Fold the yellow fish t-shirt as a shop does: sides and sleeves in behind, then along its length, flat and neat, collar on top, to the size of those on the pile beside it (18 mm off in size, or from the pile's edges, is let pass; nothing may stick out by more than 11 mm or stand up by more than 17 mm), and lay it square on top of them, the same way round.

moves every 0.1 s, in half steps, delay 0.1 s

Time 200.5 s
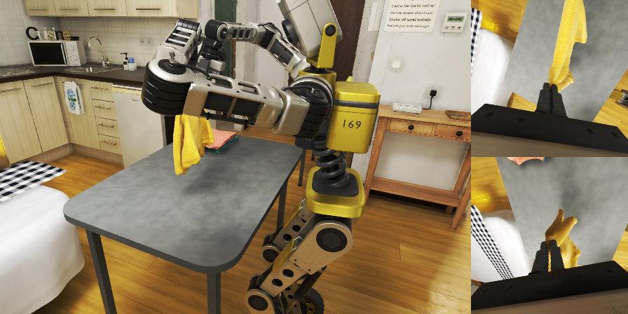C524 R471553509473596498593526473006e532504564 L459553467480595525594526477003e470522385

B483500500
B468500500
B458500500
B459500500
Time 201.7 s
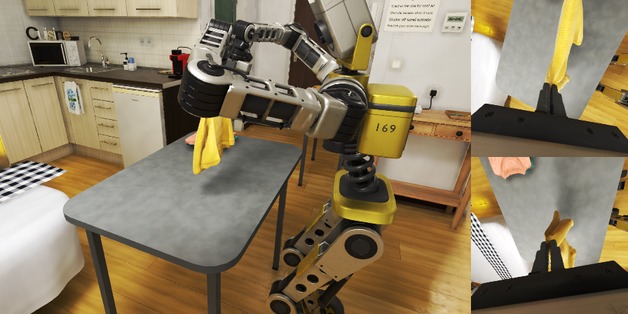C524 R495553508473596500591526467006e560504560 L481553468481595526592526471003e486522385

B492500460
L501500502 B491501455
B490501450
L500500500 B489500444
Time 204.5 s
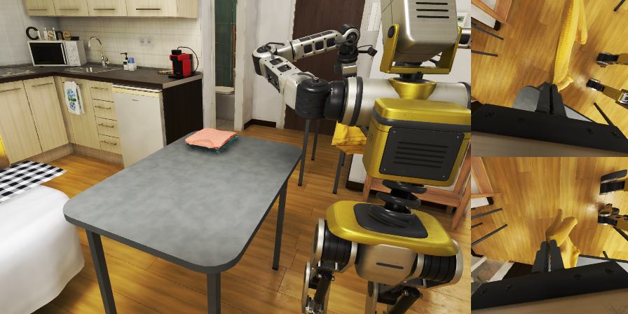C524 R655553516498596527475526407006e712504455 L614553526524595520479526406003e531522513

R498500501 L498500501 B493500459
B494500465
B495501471
B495501477
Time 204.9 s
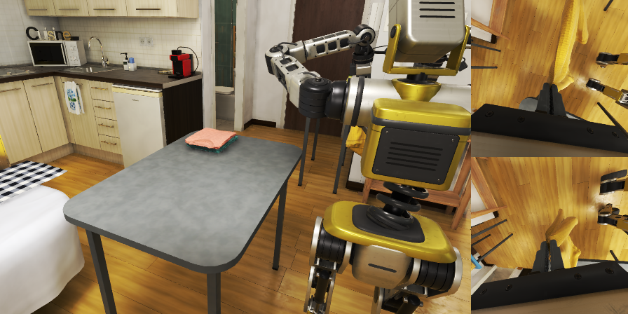C524 R665553507501596527465526410006e715504440 L625553522527595518468526409003e541522518

R498500501 L497500499 B497500483
R498500501500500500490 L497500499 B498499489
hold
B503500500
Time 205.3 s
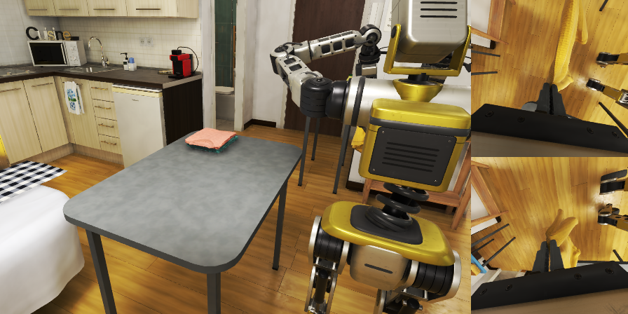C524 R668553504502596527461526411005e715504436 L628553520527595517465526410003e545522519

B510501501
B518500500
R502500504 B526500500
B533500500
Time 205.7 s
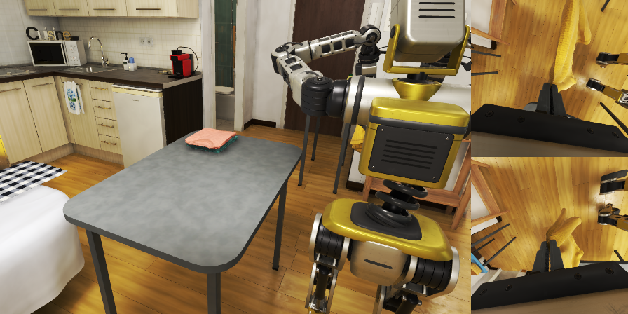C524 R670553510502596527462526411005e718504442 L631553526527595517465526410003e547522526

B539500500
B545500500
L501500502 B550500500
B555500500
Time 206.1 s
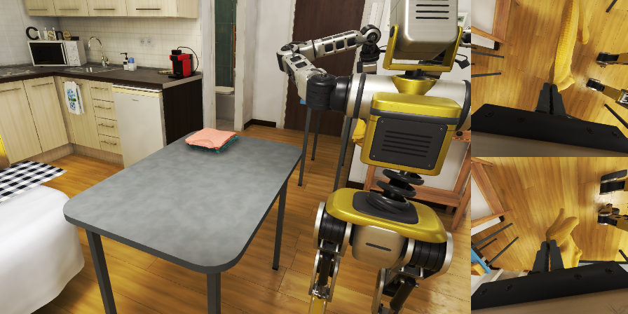C524 R678553528502596527462526411005e726504460 L638553544527595517465526410003e555522543

B560500500
B564500500
B567500500
B569500500
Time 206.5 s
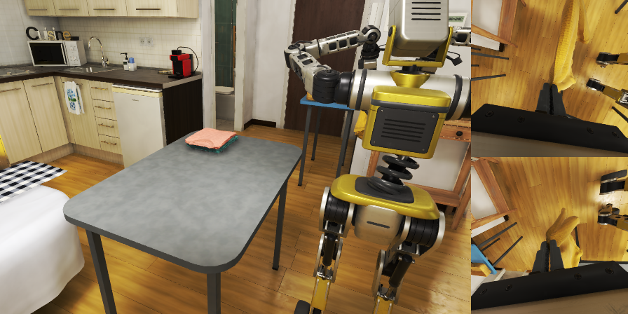C524 R689553553502596527462526411005e737504485 L650553569527595517465526410003e567522568

B570500500
B571500500
B572500500
B571500500
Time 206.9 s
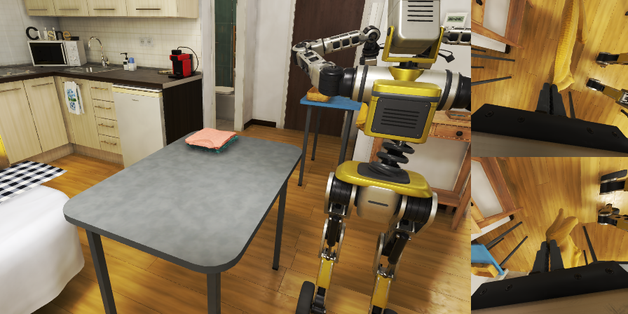C524 R702553581502596527462526411005e750504513 L663553598527595517465526410003e579522597

B569500501
B566500501
B563500500
B560500500
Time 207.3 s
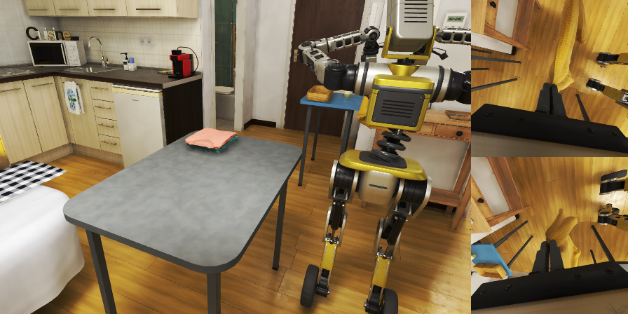C524 R714553608502596527462526411005e762504540 L675553624527595517465526410003e591522623

B556500500
B550500500
B544500500
B538500500
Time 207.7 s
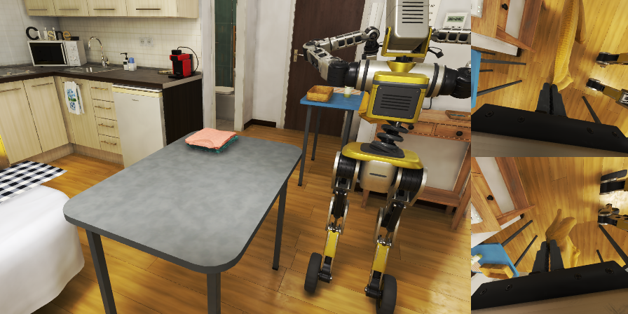C524 R724553629502596527462525411005e772504561 L684553645527595517465526410003e601522644

B532500500
B525500500
B518500500
B510500500
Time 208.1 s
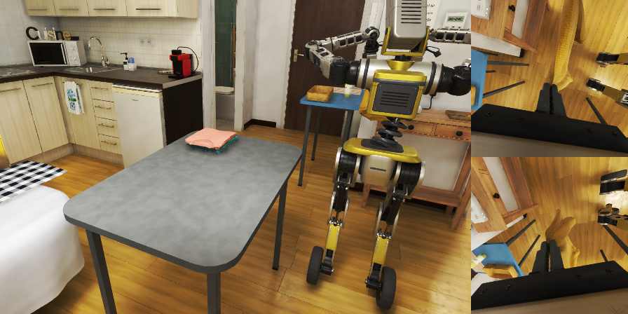C524 R728553639502596527462525411005e776504571 L689553655527595517465526410003e605522654

hold
hold
hold
hold
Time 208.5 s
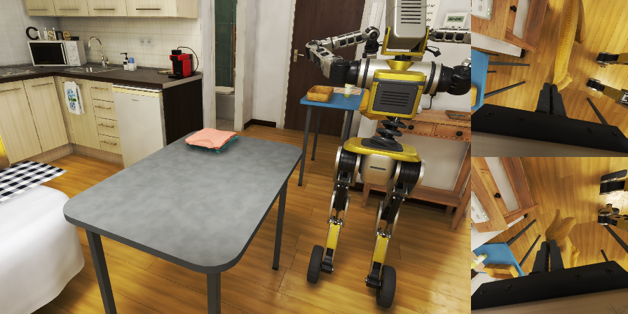C524 R729553640502596527462526411005e777504572 L689553656527595517465526410003e606522655

hold
hold
hold
hold
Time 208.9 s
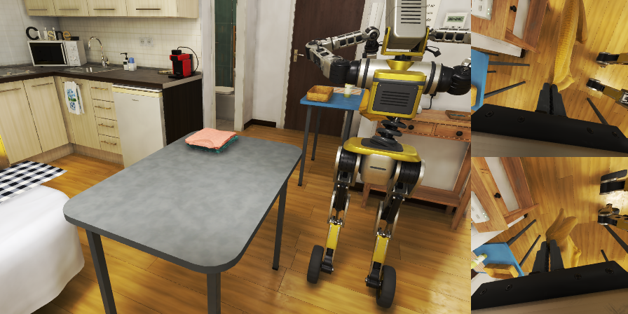C524 R729553640502596527462526411005e777504572 L689553656527595517465526410003e606522655

hold
hold
hold
hold
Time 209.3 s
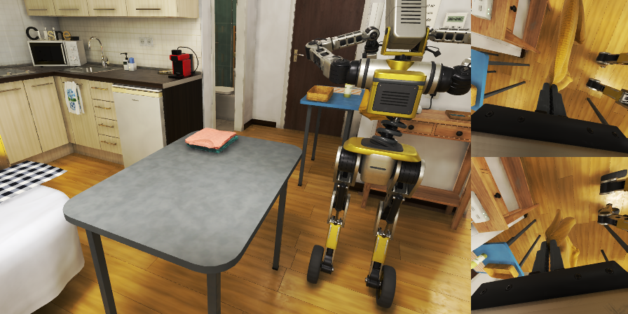C524 R729553640502596527462526411005e777504572 L689553656527595517465526410003e606522655

hold
hold
hold
hold
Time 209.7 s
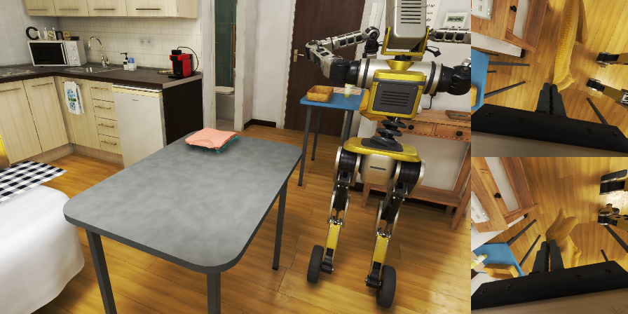C524 R729553640502596527462526411005e777504572 L689553656527595517465526410003e606522655

B503500504
B507500511
B512500518
B517500525
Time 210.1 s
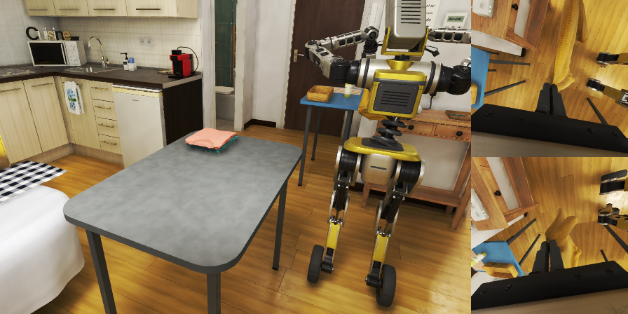C524 R727553644501596527464526410005e777504578 L687553659527595518468526409003e604522655

B522501531
R499500503 B526501538
B530501544
R498500501 L498500501 B533501549
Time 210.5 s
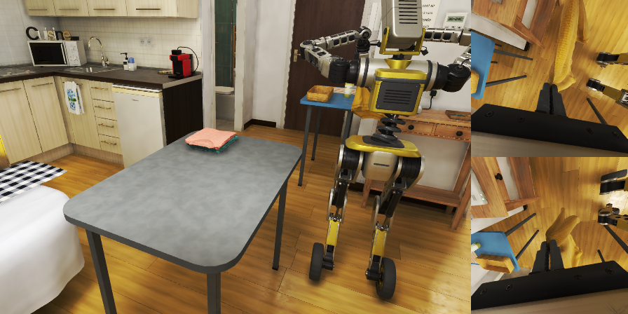C524 R720553661498596527475526407005e777504600 L679553671525595520478526406003e596522658

B537502554
B541503560
B544503565
R498500501500498500500 B547503569
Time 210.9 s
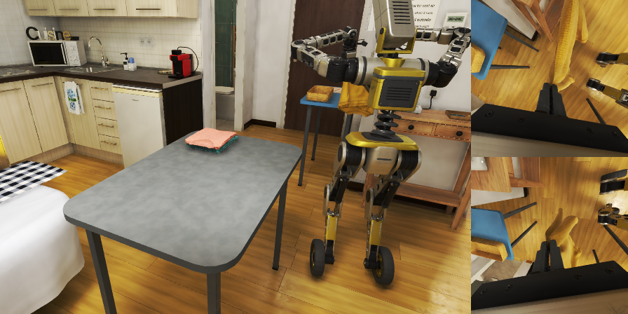C524 R702553689492596526494526403005e772504636 L659553690520595525498526403003e583522661

L497500499 B549503572
L498500501500498500500 B551503576
B553504579
B555504581
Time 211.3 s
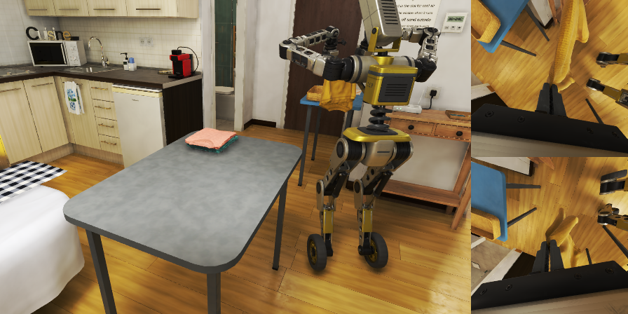C524 R680553712487596524514526404005e756504679 L637553705514595529518526405003e567522660

R498500501 B557504582
L499500498 B557504583
B557505584
R499500498 B557505584
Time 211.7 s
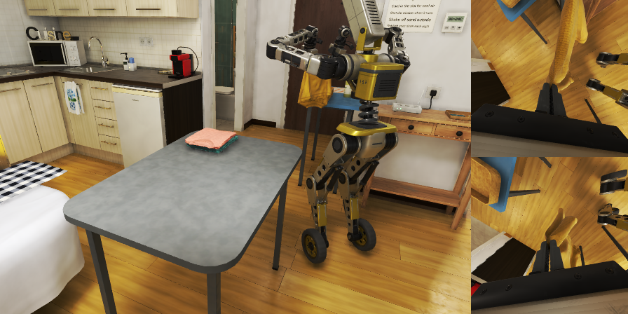C524 R645553734481596520538525411005e727504722 L606553717506595531541526413003e549522656

B557504583
B556504582
L500500500 B555504581
B553504579
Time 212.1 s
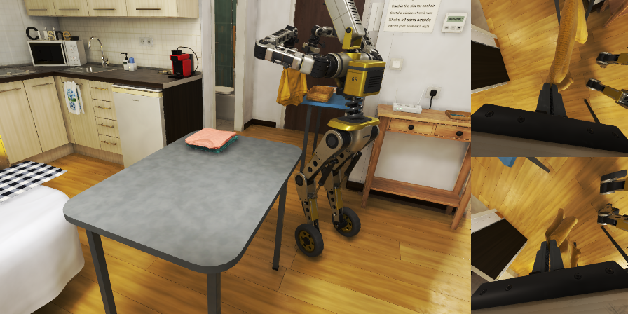C524 R607553747477596514559525423005e690504756 L574553721499595532562526426003e534522647

B551504576
B549503572
B547503568
B544503565
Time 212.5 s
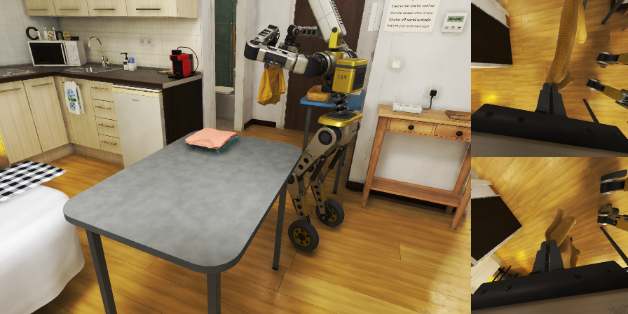C524 R571553750475596509574525438005e650504777 L544553717492595531577526441003e522522636

B541502560
B537502555
B533501549
B529501543
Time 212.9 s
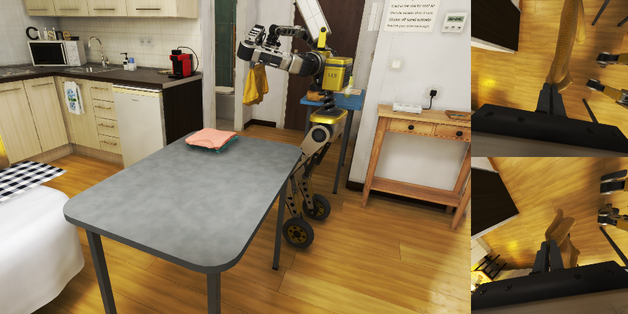C524 R544553747473596505584525452005e617504786 L523553709487595529586526455003e515522626

B526501537
R503500501 L501500502 B522501531
L501500502 B517500525
B512500518
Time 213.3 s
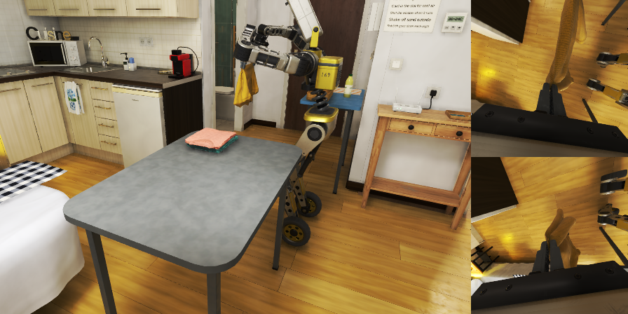C524 R528553743473596502588526460005e598504790 L511553704484595527590526464003e511522621

R503498501 L503498501 B507500511
B503500504
B506500501
B516500500
